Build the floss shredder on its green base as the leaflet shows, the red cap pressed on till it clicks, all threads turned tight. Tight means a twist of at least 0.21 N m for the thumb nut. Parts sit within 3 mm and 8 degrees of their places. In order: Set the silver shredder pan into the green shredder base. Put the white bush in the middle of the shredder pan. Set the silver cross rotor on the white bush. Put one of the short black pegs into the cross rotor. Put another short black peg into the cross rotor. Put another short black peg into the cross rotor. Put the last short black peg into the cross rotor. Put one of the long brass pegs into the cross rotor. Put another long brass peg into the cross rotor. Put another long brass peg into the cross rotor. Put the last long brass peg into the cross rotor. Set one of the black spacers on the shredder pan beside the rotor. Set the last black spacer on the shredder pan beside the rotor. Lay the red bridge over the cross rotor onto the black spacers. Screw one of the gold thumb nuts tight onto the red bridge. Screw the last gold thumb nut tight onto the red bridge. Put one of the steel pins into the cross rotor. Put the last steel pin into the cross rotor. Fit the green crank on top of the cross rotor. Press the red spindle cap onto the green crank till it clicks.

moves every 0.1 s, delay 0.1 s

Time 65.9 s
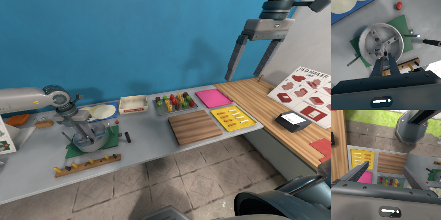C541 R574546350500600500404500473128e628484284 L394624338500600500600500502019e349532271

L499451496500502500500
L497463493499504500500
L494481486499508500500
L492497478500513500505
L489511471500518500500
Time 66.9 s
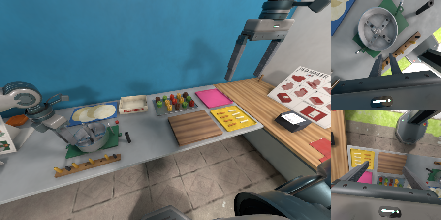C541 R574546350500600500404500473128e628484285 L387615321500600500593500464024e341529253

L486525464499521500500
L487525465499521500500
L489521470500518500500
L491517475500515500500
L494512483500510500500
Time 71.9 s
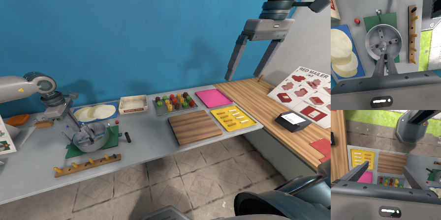C541 R574546350500600500404500473128e628484284 L383617343500600499528499404011e347534267

L500524499
L500512499
hold
hold
hold
hold
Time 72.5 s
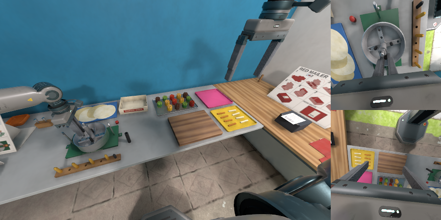C541 R574546350500600500404500473128e628484284 L383625343500600500528500404011e346539268

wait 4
L500506499
L500512499e502502504
L500515499
L500514499
L500513499
L500512499
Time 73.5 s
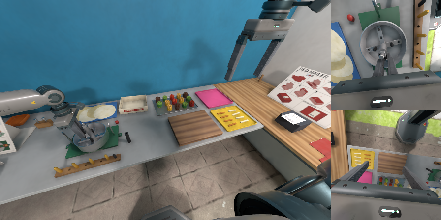C541 R574546350500600500404500473128e628484284 L383629343500600500528500404011e347540269

L500511499
L500509499
L501506499
hold
hold
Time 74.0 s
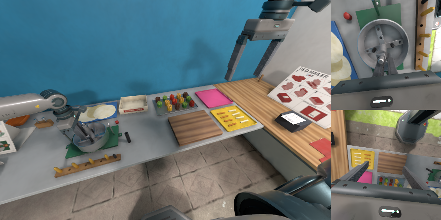C541 R574546350500600500404500473128e628484284 L383634343500600500528500404011e347542270

hold
L500503499
L500505499
hold
L500502499500500500510
L500501499500500501508
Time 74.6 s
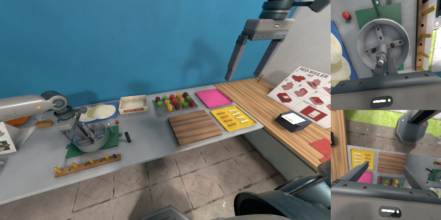C541 R574546350500600500404500473128e628484284 L383635343500600500528500404011e347543270

hold
hold
L500499499
L501493499
L501484499
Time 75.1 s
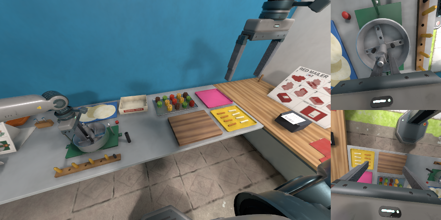C541 R574546350500600500404500473128e628484284 L383635343499600500528500404019e347543270

L500470499
L500457499
L500445499e501474494
L500440499e502470493
L501443498e503473495
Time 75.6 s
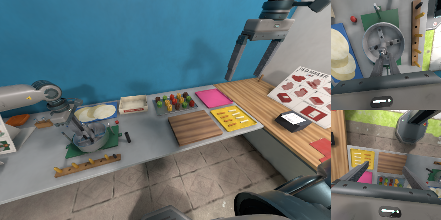C541 R574546350500600500404500473128e628484284 L383621343499600500528500404019e347536268

L504452497e504477497
L511467493e504483499
L521481489500500500505e504486500
L534495482
L545505476
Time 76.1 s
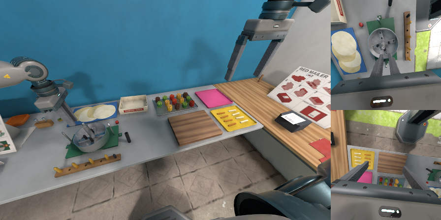C541 R574546350500600500404500473128e628484285 L386601341499600500528500404024e348526266

L551516473
L552525473
L551533473
L550536474
L550537473e513509525
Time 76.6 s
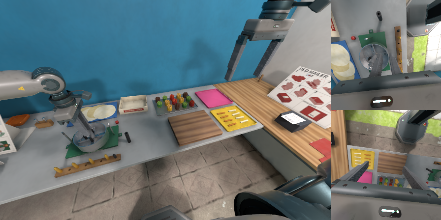C541 R574546350500600500404500473128e628484285 L410610329499600500528501404024e351528272

L549536474e515510527
L544532476e517510527
L536529480e515511524
L523523487
L512519492
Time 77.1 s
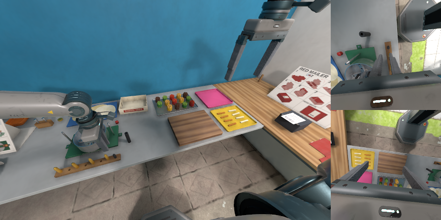C541 R574546350500600500404500473128e628484285 L429624319499600500528500404024e358532283

L504512496
L501506498
hold
hold
hold
hold
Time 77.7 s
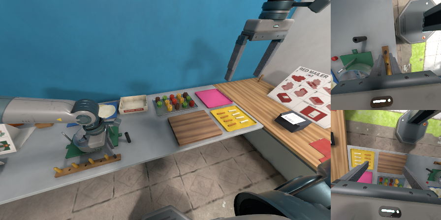C541 R574546350500600500404500473128e628484285 L431628318499600500528500404024e359534285

hold
L499507499
L499515500500500499500
L499524500
L500529500
L500528499
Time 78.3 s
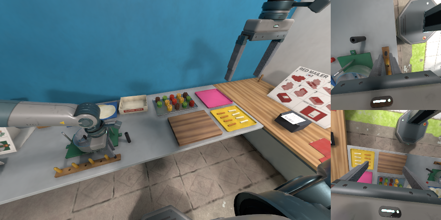C541 R574546350500600500404500473128e628484285 L431635318500600500528500404024e358539286

L500523498e503511505
L500515499
L500510499
hold
L500503499
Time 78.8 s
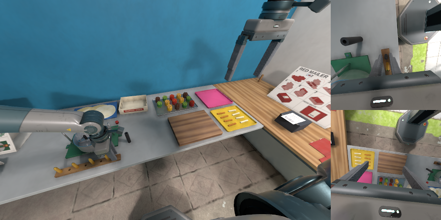C541 R574546350500600500404500473128e628484285 L431642318500600500528500404024e359543287

hold
L500501499500500500475
hold
hold
hold
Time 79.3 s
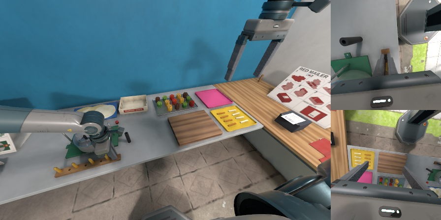C541 R574546350500600500404500473128e628484285 L431642318500600500528500404011e359543287

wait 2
L499493499
L499485499
L500471499
L500460499
L498454501
L494456504e498471489
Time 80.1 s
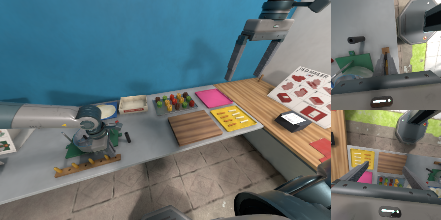C541 R574546350500600500404500473128e628484284 L431631318500600500528500404011e358535284

L485464512
L476471521
L467476530
L460478535
L458478538
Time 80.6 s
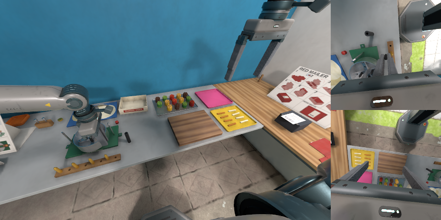C541 R574546350500600500404500473128e628484285 L424617325500600499528499404011e355529279

L457478539e498495495
L458479538e501492498
L461482535
L468491529
L476502522
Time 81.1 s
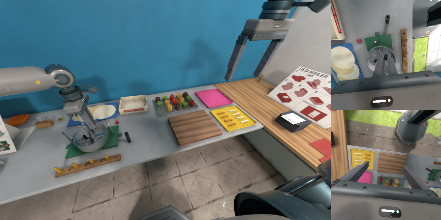C541 R574546350500600500404500473128e628484284 L404606344501600499528499404011e354527276

L484514514
L491519507
L497515502
hold
L500502499
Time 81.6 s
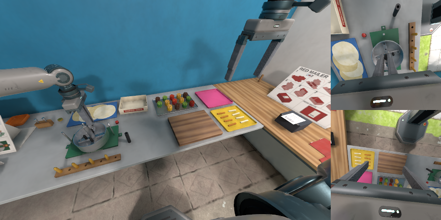C541 R574546350500600500404500473128e628484284 L398611350500600499528499404011e355530278

hold
hold
hold
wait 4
L501507499
L501514499
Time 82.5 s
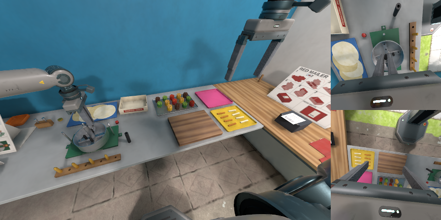C541 R574546350500600500404500473128e628484284 L398612350500600500528500404011e354531278

L501525499
L501532499
L500536499501500500500
L500535498e500515504
L500528498e501511504
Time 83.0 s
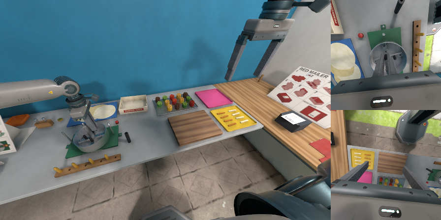C541 R574546350500600500404500473128e628484284 L398626350500600500528500404011e354538280

L500521498
L500515499
L500512499
L500510499
L500508499
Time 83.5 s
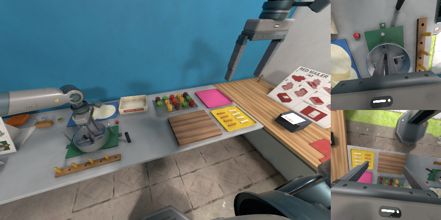C541 R574546350500600500404500473128e628484284 L399633350500600500528500404011e354540281

L500505499
hold
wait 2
L500503499
L500505499
L500505499
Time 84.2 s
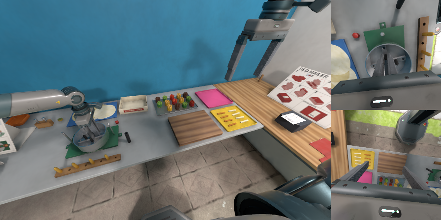C541 R574546350500600500404500473128e628484284 L398634350500600500528500404011e354542281

L500503499500500500510
L500501499500500500509
hold
hold
L500499499
L500493499
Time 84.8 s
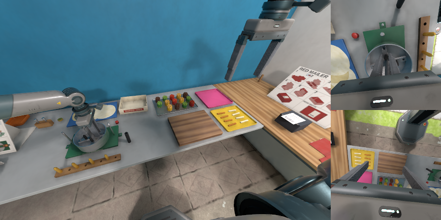C541 R574546350500600500404500473128e628484284 L398635350500600500528500404020e355542281

L500484499
L500470499
L500457499
L500446499e502471495
L500441498e503468494
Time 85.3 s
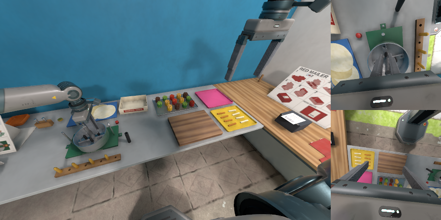C541 R574546350500600500404500473128e628484284 L398626350500600500528500404020e354538280

L500443498
L499451496
L495466489
L490480480499500500505
L482493467
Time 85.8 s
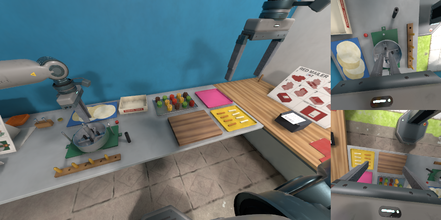C541 R574546350500600500404500473128e628484284 L398602349500600500528500404020e354526275

L475501456500500500500
L472511448e472508452
L471520446e473512450
L473528448
L474534450
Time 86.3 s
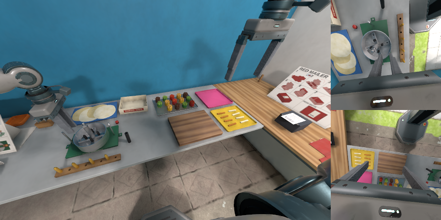C541 R574546350500600500404500473128e628484285 L387604330500600501528501404025e343528257

L474537451
L475537452
L476535455
L479531460
L485526471
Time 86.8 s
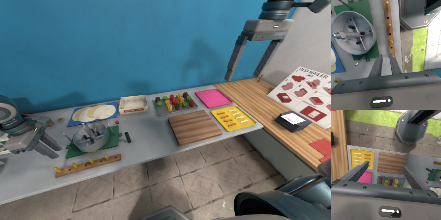C541 R574546351500600500404500473128e628484285 L376619309500600501528501404025e334540235

L491520482
L496513491
hold
hold
hold
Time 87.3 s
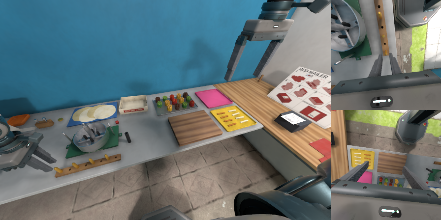C541 R574546351500600500404500473128e628484285 L371628301500600500528500404025e333545226

hold
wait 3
L500506499
L501513499
L501521499e500502505
L501525499
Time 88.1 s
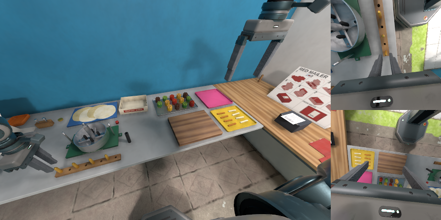C541 R574546351500600500404500473128e628484285 L371631301500600500528500404025e332546227

L500523499
L500519499
L500513499
L500509499
hold
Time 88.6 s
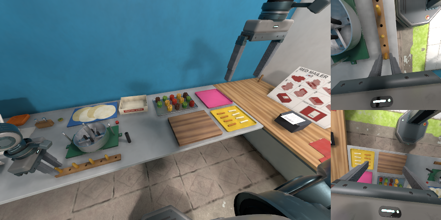C541 R574546351500600500404500473128e628484285 L371639301500600500528500404025e333548229

hold
hold
L501500499500500500475
hold
hold
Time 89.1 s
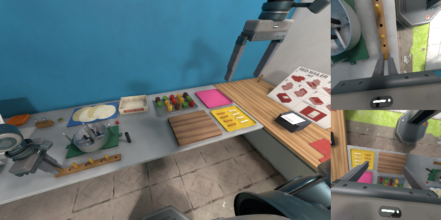C541 R574546351500600500404500473128e628484285 L371639300500600500528500404012e333548229

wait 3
L500494499
L500485499
L500470499
L501459500
L501455502e502483500
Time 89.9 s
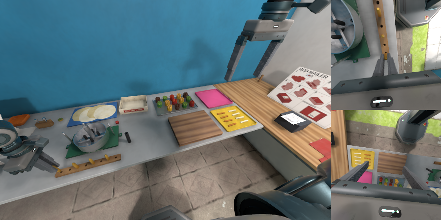C541 R574546351500600500404500473128e628484285 L371630300500600500528500404011e333546226

L501459506
L502471517
L504483529
L506493544
L507498555
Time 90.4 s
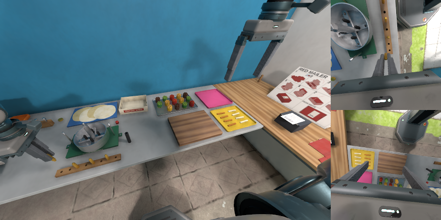C541 R574546351500600500404500473128e628484285 L372618308500600500528500404011e334540231

L507500561e517489560
L508501561e519490557
L507502554e519493550
L506503544e517497541
L503508529
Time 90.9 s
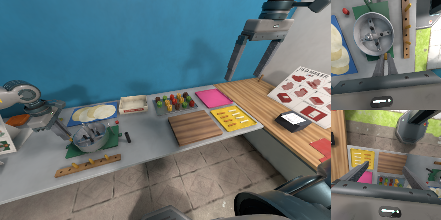C541 R574546350500600500404500473128e628484284 L375618334500600499528499404011e341536255

L501512517
L500511506
L500506501
hold
hold
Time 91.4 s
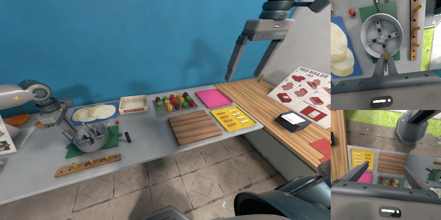C541 R574546350500600500404500473128e628484284 L376621340500600500528500404011e344537263

hold
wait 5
L500507499
L500514499
L500518499
L500517499
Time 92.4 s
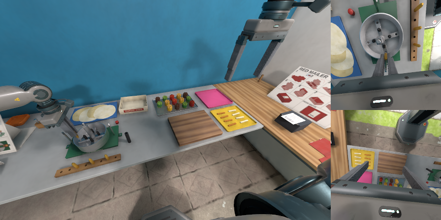C541 R574546350500600500404500473128e628484285 L376624340500600500528500404011e344539263

L500514499
L500512499
L500511499
L500509499
hold
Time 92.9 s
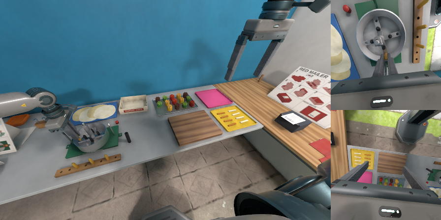C541 R574546350500600500404500473128e628484285 L376630340500600500528500404011e344541264

hold
hold
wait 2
L501503499
L501505499
hold
